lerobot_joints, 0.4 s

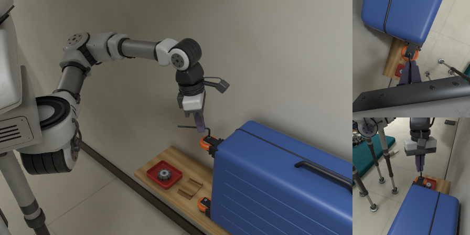R joints -69 104 71 126 72 86 -26, 636 -5 369, 17 -11 -98, -56 -83 -1, 4. Torso joints 502. Base. Camera 285 -598 878, 34 75 -57, 90 -43 -2
{"j1.pos": -69.5, "j2.pos": 104.5, "j3.pos": 70.8, "j4.pos": 125.8, "j5.pos": 72.4, "j6.pos": 86.0, "j7.pos": -25.6, "grip.pos": 3, "t1.pos": 502.0, "forward.pos": 0.0, "left.pos": 0.0, "turn_left.pos": 0.0}

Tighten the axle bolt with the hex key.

{"j1.pos": -68.3, "j2.pos": 100.8, "j3.pos": 70.6, "j4.pos": 122.3, "j5.pos": 71.4, "j6.pos": 89.4, "j7.pos": -4.5, "grip.pos": 0, "t1.pos": 501.8, "forward.pos": -0.1, "left.pos": 0.1, "turn_left.pos": 0.0}
